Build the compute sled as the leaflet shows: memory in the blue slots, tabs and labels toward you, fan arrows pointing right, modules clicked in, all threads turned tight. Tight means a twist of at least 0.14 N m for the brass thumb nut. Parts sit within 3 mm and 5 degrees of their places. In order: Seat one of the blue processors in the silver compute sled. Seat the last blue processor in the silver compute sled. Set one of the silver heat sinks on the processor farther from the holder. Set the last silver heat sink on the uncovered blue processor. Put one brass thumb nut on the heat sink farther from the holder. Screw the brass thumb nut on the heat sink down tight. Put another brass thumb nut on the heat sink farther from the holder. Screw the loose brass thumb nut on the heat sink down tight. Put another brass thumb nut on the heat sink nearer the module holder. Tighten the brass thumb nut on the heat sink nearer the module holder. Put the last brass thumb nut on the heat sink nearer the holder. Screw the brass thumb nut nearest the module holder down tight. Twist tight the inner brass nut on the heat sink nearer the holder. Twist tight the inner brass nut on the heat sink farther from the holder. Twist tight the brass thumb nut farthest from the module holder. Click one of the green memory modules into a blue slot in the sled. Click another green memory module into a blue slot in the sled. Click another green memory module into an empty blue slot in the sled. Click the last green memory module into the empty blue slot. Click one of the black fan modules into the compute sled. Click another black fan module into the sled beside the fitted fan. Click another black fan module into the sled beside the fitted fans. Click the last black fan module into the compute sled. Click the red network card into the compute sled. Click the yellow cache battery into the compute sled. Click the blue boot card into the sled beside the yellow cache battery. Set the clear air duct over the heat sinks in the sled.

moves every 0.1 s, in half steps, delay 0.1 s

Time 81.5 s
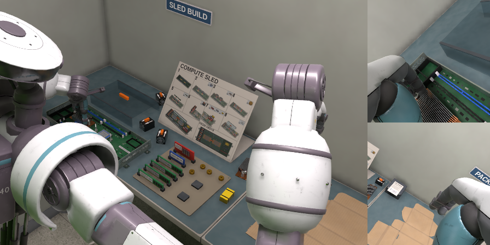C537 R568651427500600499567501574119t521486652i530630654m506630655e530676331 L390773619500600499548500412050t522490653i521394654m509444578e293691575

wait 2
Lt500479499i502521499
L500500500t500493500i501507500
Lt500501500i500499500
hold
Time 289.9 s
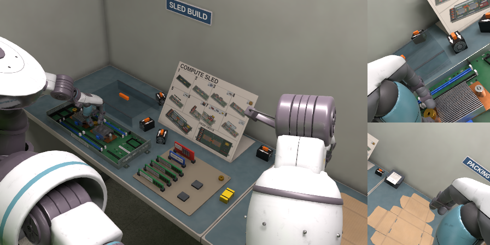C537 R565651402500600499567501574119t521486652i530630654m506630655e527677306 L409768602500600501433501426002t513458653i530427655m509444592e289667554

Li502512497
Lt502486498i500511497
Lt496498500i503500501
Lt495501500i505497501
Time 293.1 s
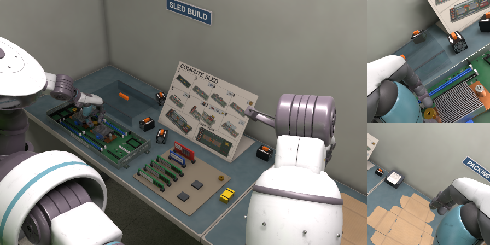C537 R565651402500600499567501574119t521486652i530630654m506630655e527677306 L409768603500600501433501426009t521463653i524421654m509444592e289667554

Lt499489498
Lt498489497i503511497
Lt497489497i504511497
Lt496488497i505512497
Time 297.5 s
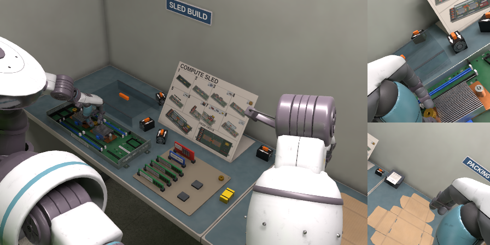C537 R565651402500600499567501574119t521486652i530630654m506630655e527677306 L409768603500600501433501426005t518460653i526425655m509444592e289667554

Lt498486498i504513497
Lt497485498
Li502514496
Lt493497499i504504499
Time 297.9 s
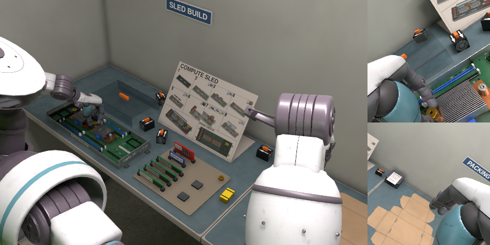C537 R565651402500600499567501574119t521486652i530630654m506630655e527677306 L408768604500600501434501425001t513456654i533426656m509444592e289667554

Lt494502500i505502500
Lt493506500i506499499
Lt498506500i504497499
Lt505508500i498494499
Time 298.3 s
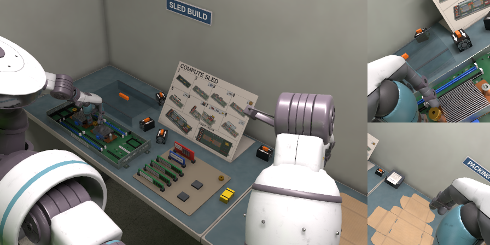C537 R565651403500600499567501574119t521486652i530630654m506630655e527677306 L408768605500600502434501424000t505454653i537428656m509444592e289667554

L512498484t512509500i491492500
Lt515508500i488493501
Lt511503500i490496501
Lt507496499i495504499
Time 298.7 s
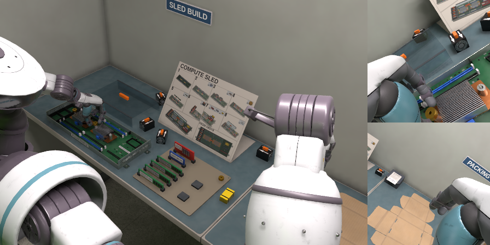C537 R565651402500600499567501574119t521486652i530630654m506630655e527677306 L409768603500600501434501425010t515463653i529420655m509444592e290667554

Lt503489498i499511498
Lt502487497i501513497
Lt498489498i501511498
Lt497489498i502510498
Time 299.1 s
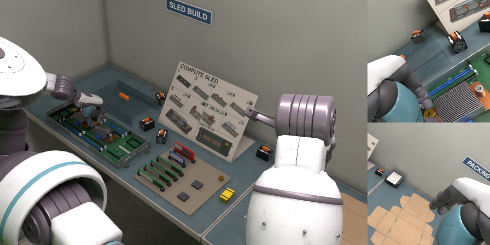C537 R565651402500600499567501574119t521486652i530630654m506630655e527677306 L409768602500600501433501426006t522461652i524425654m509444592e290667554

Lt497488497i504510497
Lt496487497i505511497
Lt496486497i505511497
Lt496486498i504511497
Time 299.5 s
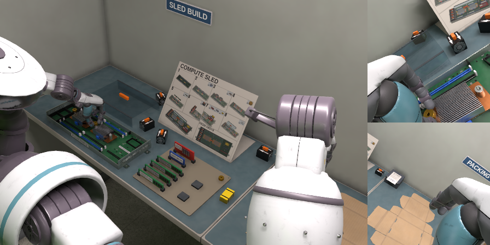C537 R565651402500600499567501574119t521486652i530630654m506630655e527677306 L409768602500600501433501426004t518460653i528426655m509444592e290667554

Lt498485498i503512497
Lt499485498
Li500511497
Lt495497499i504499500
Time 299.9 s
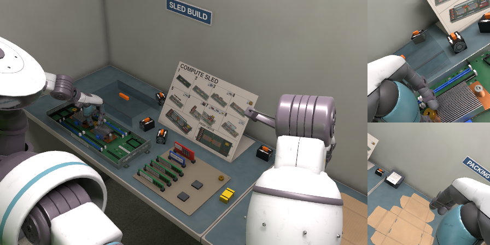C537 R565651402500600499567501574119t521486652i530630654m506630655e527677306 L409768602500600500433500426000t510456654i535431654m509444592e289667554

Lt494500499i506496500
Lt495502500i504495501
Lt501505500i499493501
Lt509508500i491491500
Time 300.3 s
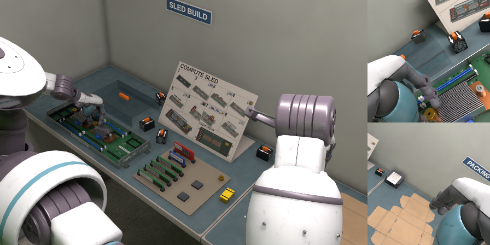C537 R565651402500600499567501574119t521486652i530630654m506630655e527677306 L409768603500600501433501426000t504456653i540428655m509444592e289667554

Lt515508500i487491500
Lt514506500i488495500
Lt509499499i493502499
Lt504492498i497509498
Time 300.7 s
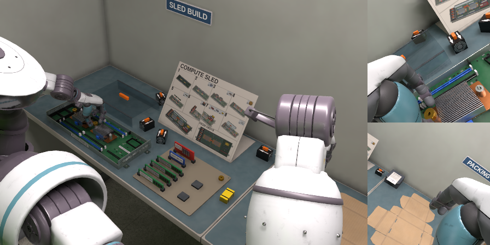C537 R565651402500600499567501574119t521486652i530630654m506630655e527677306 L409768603500600501433501426012t520464653i526419655m509444592e289667554

Lt502487498i500513498
Lt499488498i501512498
Lt498489498i502511498
Lt497489497i503511497
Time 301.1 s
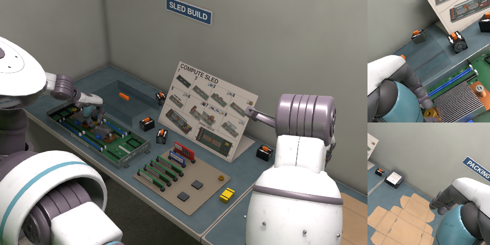C537 R565651402500600499567501574119t521486652i530630654m506630655e527677306 L409768603500600501433501426005t521460653i524424655m509444592e289667554

Lt497488497i504511497
Lt497487497i505511497
Lt497486498i505512497
Lt498485498i504512497
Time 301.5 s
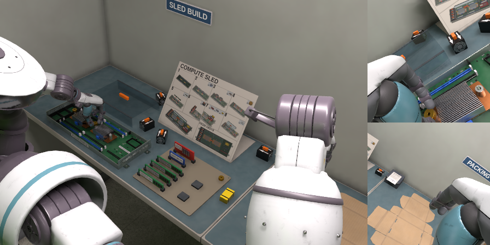C537 R565651402500600499567501574119t521486652i530630654m506630655e527677306 L409768602500600501433501426003t515459653i529426655m509444592e289667554

Li502512497
Lt501486498i501512497
Lt497497499i504501500
Lt495500500i505497501
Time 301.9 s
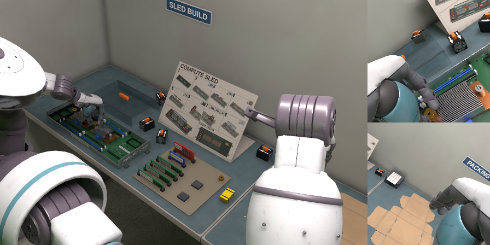C537 R565651402500600499567501574119t521486652i530630654m506630655e527677306 L409768602500600501433500426000t509455653i535431655m509444592e289667554

Lt496501500i505495501
Lt499504500i501494500
Lt506507500i494491500
Lt513509500i488490500
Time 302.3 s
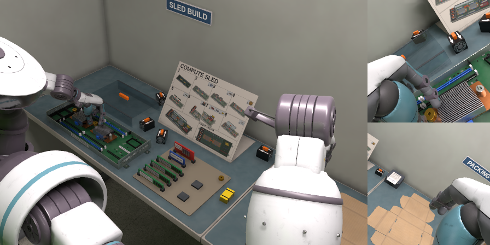C537 R565651402500600499567501574119t521486652i530630654m506630655e527677306 L409768603500600501433501426001t505457653i539427655m509444592e289667554

Lt515507500i486493500
Lt511502499i491499499
Lt506494499i496507499
Lt503488498i500512498
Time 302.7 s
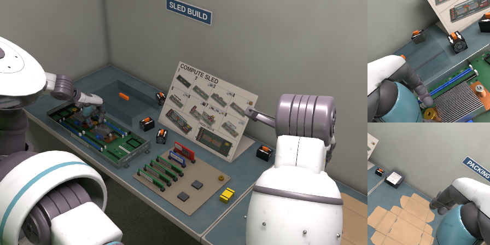C537 R565651402500600499567501574119t521486652i530630654m506630655e527677306 L409768603500600501433501426011t521464653i525420655m509444592e289667554

Lt502487498i501513498
Lt499489498
Lt498489497i503511497
Lt497488497i504511497
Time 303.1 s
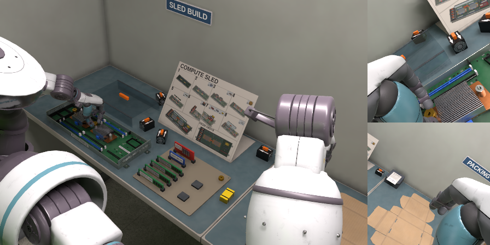C537 R565651402500600499567501574119t521486652i530630654m506630655e527677306 L409768603500600501433501426006t521461653i524424655m509444592e289667554

Lt496487497i504511497
Lt496486498i504512497
Lt497485498i504512497
Lt498485498i503512497
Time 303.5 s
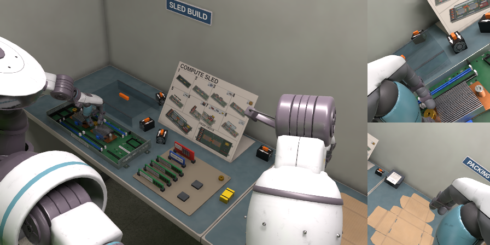C537 R565651402500600499567501574119t521486652i530630654m506630655e527677306 L409768602500600501433501426003t514459653i530427655m509444592e289667554

Lt500485498i502512497
Li500511497
Lt496499499i504499500
Lt494501499i505496500
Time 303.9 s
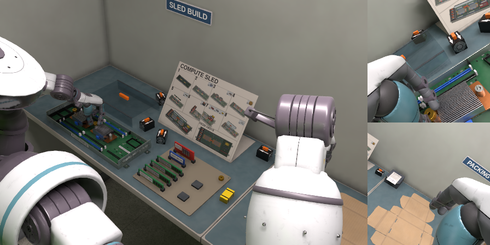C537 R565651402500600499567501574119t521486652i530630654m506630655e527677306 L409768602500600501433500426000t509455654i536432655m509444592e289667554

Lt496503499i503495500
Lt503506500i498492500
Lt510509500i490491500
Lt515508500i486492500
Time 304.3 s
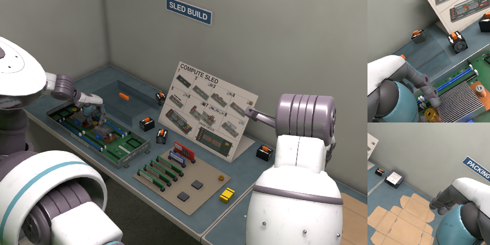C537 R565651402500600499567501574119t521486652i530630654m506630655e527677306 L409768603500600501433501426004t507459653i538425655m509444592e289667554

Lt512504500i488497500
Lt508497499i494503499
Lt504490498i499510498
Lt503487498i501513498
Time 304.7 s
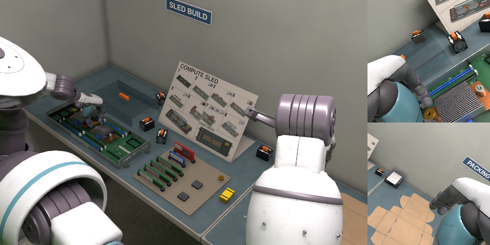C537 R565651402500600499567501574119t521486652i530630654m506630655e527677306 L409768603500600501433501426009t521462652i524421654m509444592e289667554

Lt499489498i501511498
Li502511498
Lt497489497i503511497
Lt497488497i505511497
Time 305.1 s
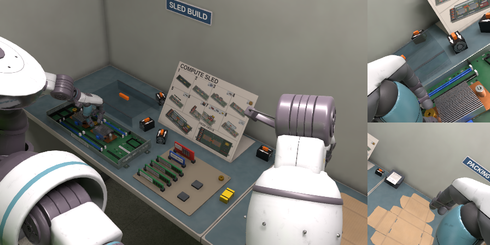C537 R565651402500600499567501574119t521486652i530630654m506630655e527677306 L409768603500600501433501426005t520460653i524424655m509444592e289667554

Lt496487498i505512497
Lt497486498i505512497
Lt497485498i504513497
Lt498485498
